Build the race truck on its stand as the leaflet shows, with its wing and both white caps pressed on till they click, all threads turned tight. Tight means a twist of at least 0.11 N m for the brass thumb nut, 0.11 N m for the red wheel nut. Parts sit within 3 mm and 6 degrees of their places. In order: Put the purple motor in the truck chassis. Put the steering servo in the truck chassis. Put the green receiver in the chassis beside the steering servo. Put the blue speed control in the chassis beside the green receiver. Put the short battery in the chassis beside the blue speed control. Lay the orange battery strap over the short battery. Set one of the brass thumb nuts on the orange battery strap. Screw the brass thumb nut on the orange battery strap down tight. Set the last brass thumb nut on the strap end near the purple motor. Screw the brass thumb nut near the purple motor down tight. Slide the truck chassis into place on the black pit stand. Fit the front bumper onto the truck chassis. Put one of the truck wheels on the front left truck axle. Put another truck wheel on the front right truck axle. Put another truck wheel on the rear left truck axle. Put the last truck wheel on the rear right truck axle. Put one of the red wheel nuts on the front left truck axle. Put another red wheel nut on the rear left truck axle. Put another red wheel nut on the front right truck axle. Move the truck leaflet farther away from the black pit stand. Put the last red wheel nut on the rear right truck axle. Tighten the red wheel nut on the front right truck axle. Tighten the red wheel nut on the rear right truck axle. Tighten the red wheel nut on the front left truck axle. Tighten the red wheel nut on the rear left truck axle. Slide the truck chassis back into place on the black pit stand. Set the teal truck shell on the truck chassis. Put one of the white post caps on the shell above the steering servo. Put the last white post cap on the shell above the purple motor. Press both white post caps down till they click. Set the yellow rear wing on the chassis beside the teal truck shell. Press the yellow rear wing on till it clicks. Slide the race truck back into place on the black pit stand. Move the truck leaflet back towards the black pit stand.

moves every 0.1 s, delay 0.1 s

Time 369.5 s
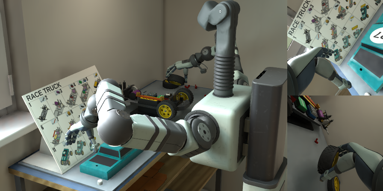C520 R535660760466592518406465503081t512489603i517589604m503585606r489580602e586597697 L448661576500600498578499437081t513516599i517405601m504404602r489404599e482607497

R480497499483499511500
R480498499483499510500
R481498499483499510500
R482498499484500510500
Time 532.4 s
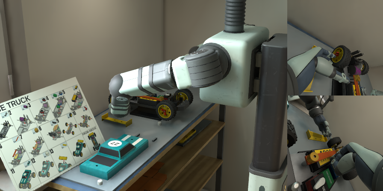C520 R506663709471596500404471499000t518537567i514540605m505537563r491534556e608596721 L474667697542505591580450466052t513507604i512422607m505464563r492466555e481612589

Ri498513502 L492489503i502489497
Ri498513502 L495487502i503490497
Ri498513502 L499488501
Ri498513502 L500487499i504494498
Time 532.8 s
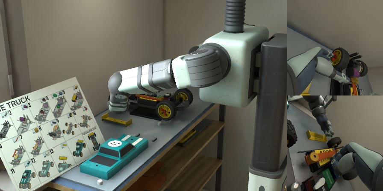C520 R506663709471596500404471499000t518537567i514541605m505537563r491534556e608596721 L473664698542505591579450466056t513507604i510413604m505464563r492466555e480610589

Ri498513502 L502488498i506496499
Ri498513502 L503489497
Ri498513502 L502492498i507499501
Ri498512502 Li508500501
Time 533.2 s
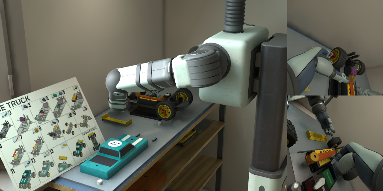C520 R506663709471596500404471499000t518537567i514543605m505537563r491534556e608596721 L475661697542506591579449466058t513507604i509410603m505464563r492466555e479607587

Li508502502
Li509504502
Ri498511501 L498495500i509506503
Ri498511501 L502495499i509507503
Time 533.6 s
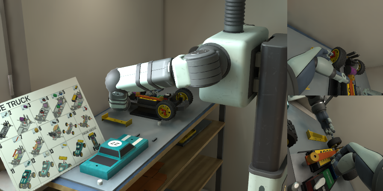C520 R506663709471596500404471499000t518537567i514543605m505537563r491534556e608596721 L475661697542506591579449467058t513507604i510410603m505464563r492466555e479607587

L505496497i509507503
L507499496i509507503
Ri498510501 L508501497i508508503
L506501498i507509503
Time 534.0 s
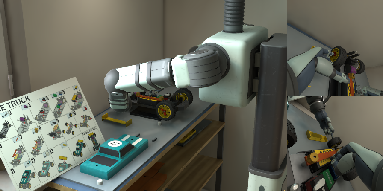C520 R506663709471596500404471499000t518537567i514543605m505537563r491534556e608596721 L477662695541505591580449467057t513507604i514410604m505464563r492466555e478607587

Li506510503
L504498499i504511503
Li504511503
Li504512503
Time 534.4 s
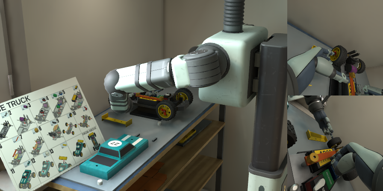C520 R506663709471596499404471499000t518537567i514543605m505537563r491534556e608596721 L477662695541505591580450467057t513507604i515411604m505464563r492466555e478607586

Ri499509501 L504498500i503512503
L504499500i503513503
L505501499i502513503
L506503499
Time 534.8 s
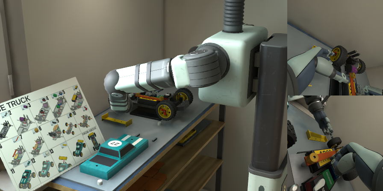C520 R506663709471596500404471499000t518537567i514543605m505537563r491534556e608596721 L477663695541505591580450467056t513507604i515413605m505464563r492466555e478608586

L506504500i502511502
Li501508502
Ri499508501 Li499493498
Ri499507501 Li499490498
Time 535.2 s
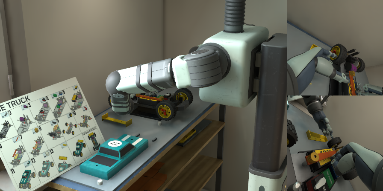C520 R506663709471596500404471499000t518537567i514545606m505537563r491534556e608596721 L478663695542505591580451466051t513507604i516424608m505464563r492466555e479609587

Ri499506501 Li496490497
hold
Ri499506501
L499502499
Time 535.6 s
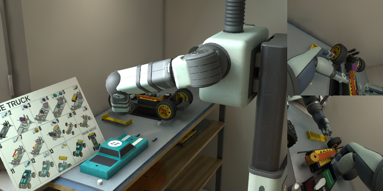C520 R506663709471596500404471499000t518537567i514544606m505537563r491534556e608596721 L478664695542505591580451466054t513507604i513417606m505464563r492466555e479609587

Ri499506501 L499502499i500497499
hold
Ri499505500
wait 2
L500502500
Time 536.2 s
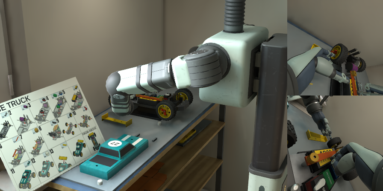C520 R506663709471596500404471499000t518537567i514543605m505537563r491534556e608596721 L478664695542505591580451466054t513507604i513417606m505464563r492466555e479609587

L499504500
L499505500
L497504500
hold
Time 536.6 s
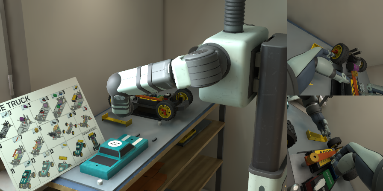C520 R506663709471596500404471499000t518537567i514543605m505537563r491534556e608596721 L478666695542505591580451466054t513507604i513417606m505464563r492466555e480611588

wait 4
L500499499
hold
Ri499505500
hold
hold
L498501501499501499500
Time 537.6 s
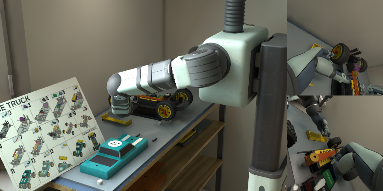C520 R506663709471596500404471499000t518537567i514543605m505537563r491534556e608596721 L478666695542505591580451466055t513507604i513417606m505464563r492466555e480611588

L496502502
L496502502
L497503501
hold
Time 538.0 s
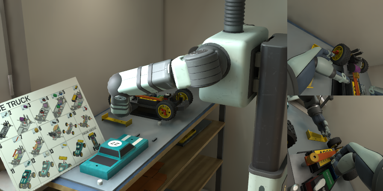C520 R506663709471596500404471499000t518537567i514543605m505537563r491534556e608596721 L476667696543505590579450466055t513507604i513417606m505464563r492466555e481611588

L499501500
Ri499505500
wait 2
L498500500500499500500
L495500502501499500500
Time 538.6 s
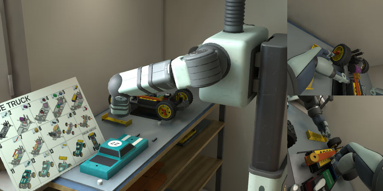C520 R506663709471596500404471499000t518537567i514543605m505537563r491534556e608596721 L476667696542505591579450466055t513507604i513417606m505464563r492466555e481612589

L493499503
Ri499504500 L493496503
L493494503
L494493502i501495499
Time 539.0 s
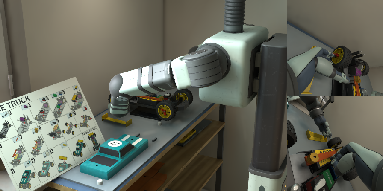C520 R506663709471596500404471499000t518537567i514543605m505537563r491534556e608596721 L473667698542505591579449466054t513507604i511418606m505464563r492466555e482612590

L496494501
Li503495499
Li504496499
Li504496499
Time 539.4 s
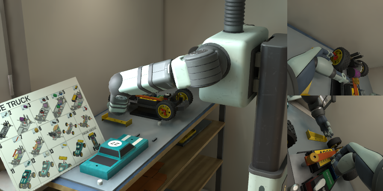C520 R506663709471596500404471499000t518537567i514543605m505537563r491534556e608596721 L473665698542505591579449466056t513507604i511414605m505464563r492466555e481611590

L498498500
Li504497499
L498497500
L498495500
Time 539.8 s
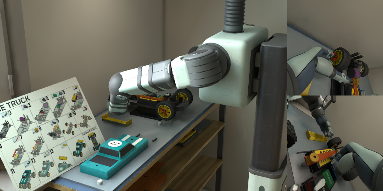C520 R506663709471596500404471499000t518537567i514543605m505537563r491534556e608596721 L473665698542505591579449466055t513507604i513415605m505464563r492466555e481611590

L498493500i503496499
L499493500
L499493500
hold
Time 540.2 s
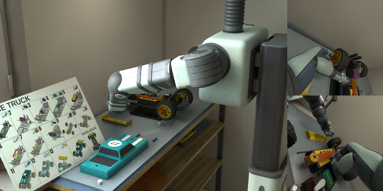C520 R506663709471596500404471499000t518537567i514542605m505537563r491534556e608596721 L472664698542505591579449466057t513507604i513412604m505464563r492466555e481610589

hold
Li501501500
Li501502501
Ri499505501 L502499499i500503501
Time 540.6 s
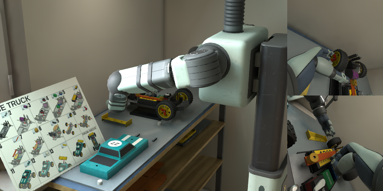C520 R506663709471596500404471499000t518537567i514542605m505537563r491534556e608596721 L472663698542505591580450466057t513507604i515412604m505464563r492466555e481609589

L503498499500501501500
L504496499i499504501
L504496498
L503496498i499505501
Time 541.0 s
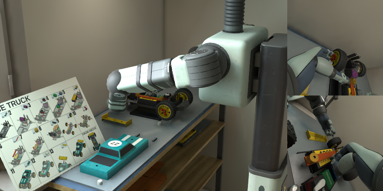C520 R506663709471596500404471499000t518537567i514542605m505537563r491534556e608596721 L473662698542505591580450466057t513507604i514411604m505464563r492466555e480608589

Li499506502
hold
Li500506502
Ri499506501 Li500506502
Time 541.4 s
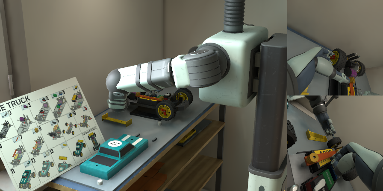C520 R506663709471596500404471499000t518537567i514542605m505537563r491534556e608596721 L473661698542505591580450466056t513507604i513413605m505464563r492466555e480608589

Ri499506501 Li500506502
Ri499506501
L502499499
L503498499500500499500
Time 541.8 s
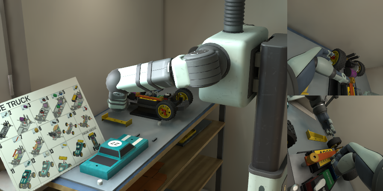C520 R506663709471596500404471499000t518537567i514543605m505537563r491534556e608596721 L474661698542505590580451466055t513507604i513416605m505464563r492466555e480608589

L504497498i499503501
L504498497
Li499502500
Li499500500
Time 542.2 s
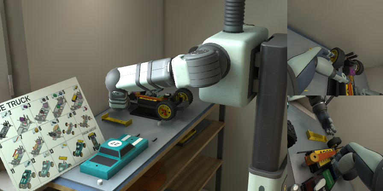C520 R506663709471596500404471499000t518537567i514543605m505537563r491534556e608596721 L475660697542505591579450466054t513507604i513418606m505464563r492466555e479607588

Ri499505500
Li499497499
L500500499
L501500497i499497499
L503501495
